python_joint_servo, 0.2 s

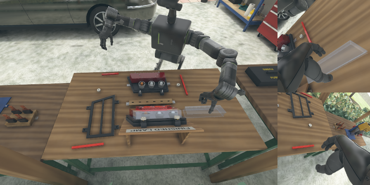R joints 140 79 -97 120 85 -90 48, 432 -357 208, -1 0 -100, 99 -14 -1, 55, tips 15 12 124, 23 81 125, 6 81 125, -10 41 66, -21 39 60. L joints 112 45 -103 47 111 -112 -146, 552 440 80, 22 12 -97, 84 48 25, 69, tips 15 -5 125, 23 -89 125, 6 -89 125, -10 -40 66, -21 -39 59. Torso joints 176. Base. Camera 1151 280 783, -56 -29 -77, -46 89 -1
right.servo_j([2.444, 1.381, -1.696, 2.101, 1.491, -1.570, 0.833])
right.gripper.move(0.055)
right.move_thumb(0.015, 0.012, 0.124)
right.move_index(0.023, 0.081, 0.125)
right.move_middle(0.006, 0.081, 0.125)
right.move_ring(-0.010, 0.041, 0.066)
right.move_little(-0.021, 0.039, 0.060)
left.servo_j([1.962, 0.780, -1.792, 0.813, 1.944, -1.958, -2.554])
left.gripper.move(0.069)
left.move_thumb(0.015, -0.005, 0.125)
left.move_index(0.023, -0.089, 0.125)
left.move_middle(0.006, -0.089, 0.125)
left.move_ring(-0.010, -0.040, 0.066)
left.move_little(-0.021, -0.039, 0.059)
torso.move(0.176)
base.move(0.000, 0.000, 0.000)

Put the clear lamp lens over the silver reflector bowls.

right.servo_j([2.447, 1.380, -1.694, 2.099, 1.493, -1.572, 0.832])
right.gripper.move(0.054)
right.move_index(0.024, 0.082, 0.125)
right.move_middle(0.006, 0.082, 0.125)
left.servo_j([1.974, 0.778, -1.859, 0.822, 1.980, -1.919, -2.561])
left.gripper.move(0.070)
torso.move(0.175)
